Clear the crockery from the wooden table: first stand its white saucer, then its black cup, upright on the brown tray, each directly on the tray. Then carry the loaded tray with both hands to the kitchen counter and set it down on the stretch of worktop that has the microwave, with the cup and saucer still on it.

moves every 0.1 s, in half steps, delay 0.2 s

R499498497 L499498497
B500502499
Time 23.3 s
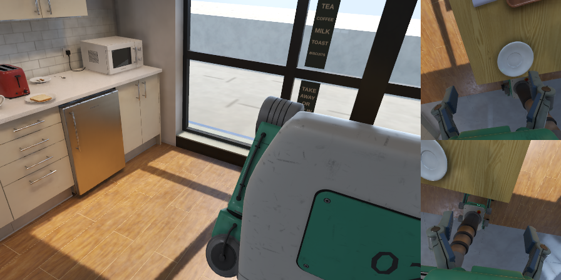C528 R654666406500600500588500453116e688572339 L583676479500600500588500453116e548572419

B499506496
B498511492
B497517487
B497524483
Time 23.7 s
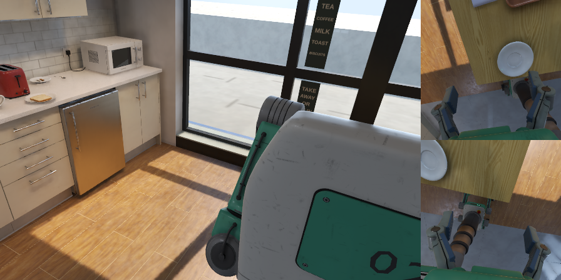C528 R653666406500600500588500452116e687572339 L583676480500600500588500452116e547572420

R492496502 L492498502 B496530479
B496534476
B495539472
B494544468
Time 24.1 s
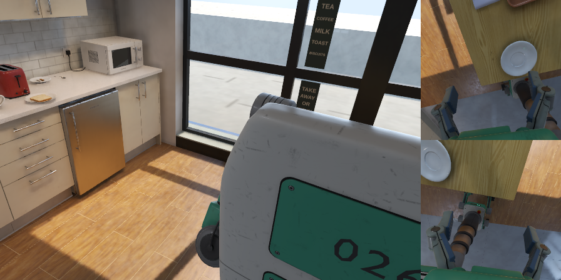C528 R647666406500600500585500448116e678572338 L581676483500600500585500448116e542572425

B494549464
B494552462
B493557459
B493561456
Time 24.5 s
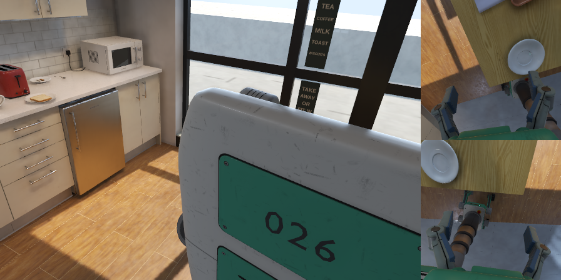C528 R636666406500600500580500441116e660572336 L577676489500600500580500441116e533572435

B493564454
B492566452
B492569450
B492571449
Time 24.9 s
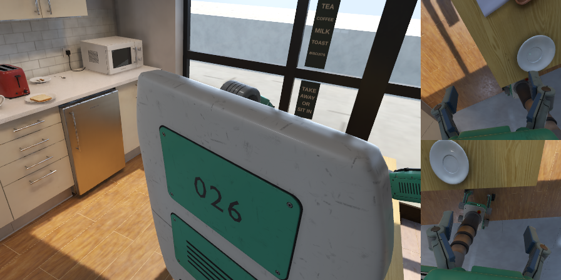C528 R621666408500600500572500431116e635572335 L573676498500600500572500431116e522572450

B492573448
B492574447
B492574446
B492574446
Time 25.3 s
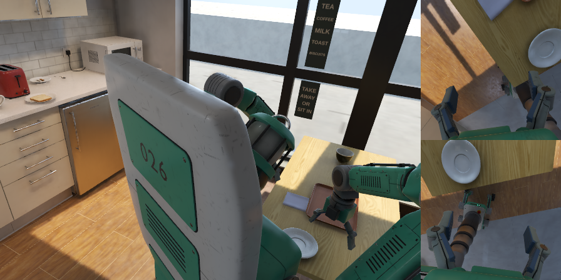C528 R600666414500600500559500419116e606572339 L569676511500600500559500419116e512572470

B492574447
B493573447
B493572448
B492570450
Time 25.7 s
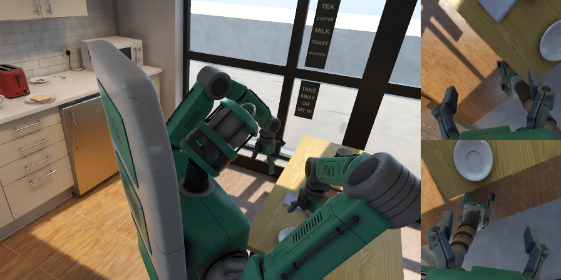C528 R583666423500600500545500411116e577572348 L567676524500600500545500411116e505572492

B492568451
B493566452
B493563455
B493559458
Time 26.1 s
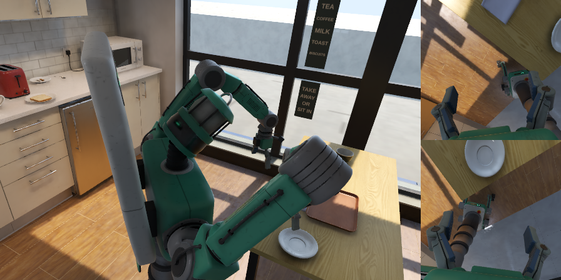C528 R570666433500600500533500406116e550572360 L568676535500600500533500406116e501572514

B493555460
B494551463
B494546466
B495541470
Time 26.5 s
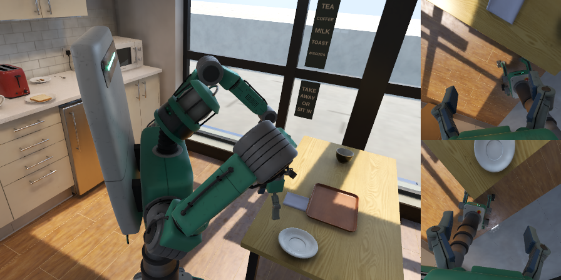C528 R557666445500600500519500402116e529572374 L569676546500600500519500402116e501572533

B495537473
B496532477
B496526481
B497520486
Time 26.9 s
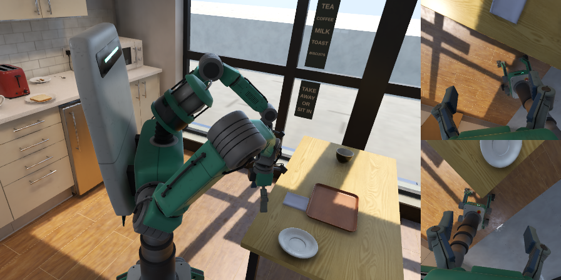C528 R551666452500600500511500401116e516572385 L571676552500600500511500401116e502572546

B498515490
B499509493
B500504497
B502504497
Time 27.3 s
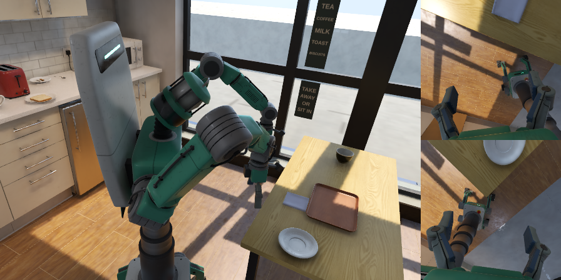C528 R548666457500600500507500400116e509572391 L573676556500600500507500400116e503572553

B504511493
B508520487
B511529482
B514536477
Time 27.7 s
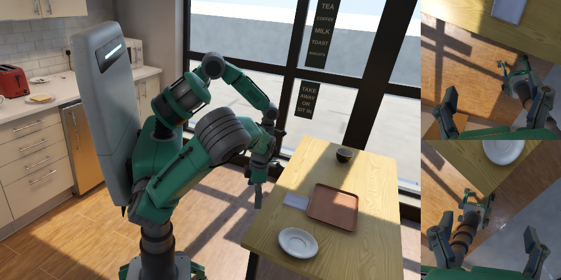C528 R548666457500600501505501400116e508572393 L575675555500600501505501400116e504572555

B517542472
B520547468
B522552465
B524556462
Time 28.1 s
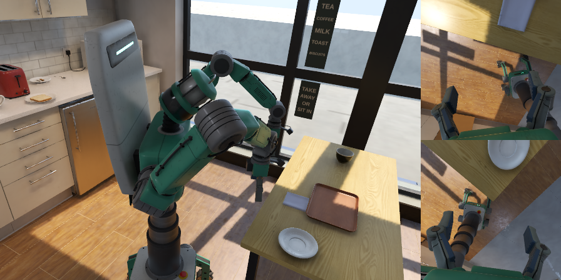C528 R552666468500600500498500400116e508572406 L585676564500600500497500400116e514572567

B525560459
B526563458
B528565457
B529566456
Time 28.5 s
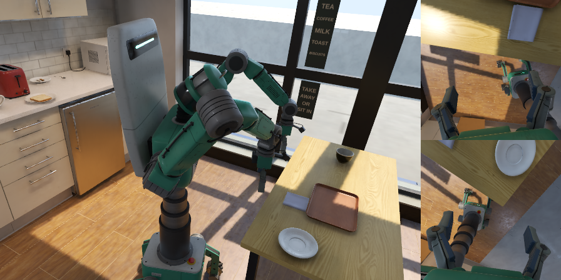C528 R558666481500600500486500401116e508572424 L603676573500600500486500401116e532572583

B528566456
B527564457
B527562458
B525559460
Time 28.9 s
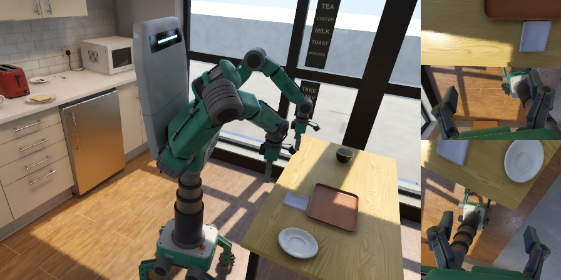C528 R569666496500600500473500404116e510572445 L625676581500600500473500404116e556572600

B523556462
B521551466
B519545470
B516539474
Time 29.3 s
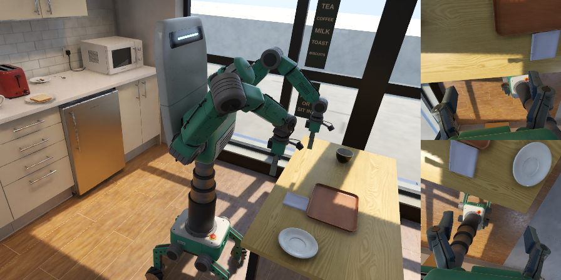C528 R578666507500600500463500407116e515572465 L643676585500600500463500407116e579572613

B513533478
B510525483
B507518488
B504510493
